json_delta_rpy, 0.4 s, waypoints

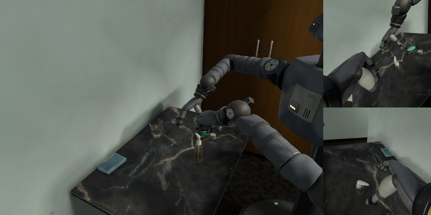R 470 -260 927, 3 40 -92, 100 -5 1, 96, tips 15 -15 121, 21 109 122, 4 109 124, -12 110 120, -28 107 100. L 475 -74 1008, -1 -26 -96, -45 86 -23, 0, tips 21 -44 80, 17 -48 124, 6 -44 75, -10 -40 66, -22 -39 60. Camera 819 651 1542, -19 -86 -47, -97 24 -5

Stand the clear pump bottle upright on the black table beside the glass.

{"right": {"position": {"x": -11.9, "y": 21.3, "z": 4.7}, "rotation": {"roll": 0.3, "pitch": 0.6, "yaw": 6.3}, "thumb": {"thumb_x": 0.1, "thumb_y": -0.6, "thumb_z": -0.1}, "index": {"index_x": 0.0, "index_y": 0.2, "index_z": -0.1}, "middle": {"middle_x": 0.0, "middle_y": -0.8, "middle_z": 0.0}, "ring": {"ring_x": -0.1, "ring_y": 0.3, "ring_z": 0.2}, "little": {"little_x": 0.0, "little_y": -0.3, "little_z": -0.1}}, "left": {"position": {"x": 0.2, "y": -0.1, "z": -0.1}, "rotation": {"roll": -0.1, "pitch": -0.2, "yaw": 0.1}, "thumb": {"thumb_x": 0.0, "thumb_y": -0.1, "thumb_z": 0.0}, "index": {"index_x": 0.2, "index_y": 0.1, "index_z": 0.6}, "middle": {"middle_x": 0.2, "middle_y": -0.1, "middle_z": 0.5}, "ring": {"ring_x": 0.0, "ring_y": 0.1, "ring_z": 0.4}, "little": {"little_x": 0.2, "little_y": 0.2, "little_z": 0.7}}}
